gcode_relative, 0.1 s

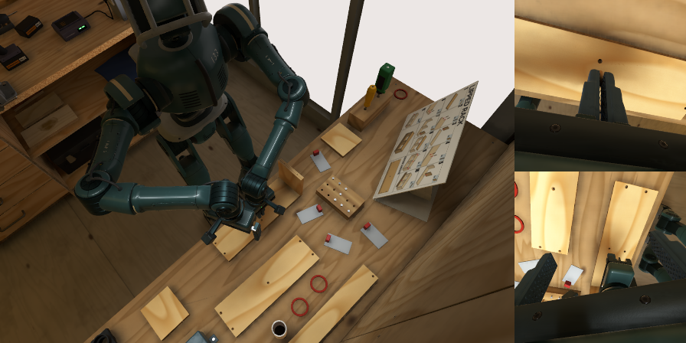R 507 -223 257, 1 0 -100, -91 -41 -1, 110. L 456 -107 77, 1 0 -100, 0 -100 0, 4. Base. Camera 823 -349 1147, -40 28 -87, 68 72 -8

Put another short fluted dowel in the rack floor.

T2 G91 G1 X0.2 Y0.5 Z-8.5 A0.0 B0.0 C0.0 S0.0
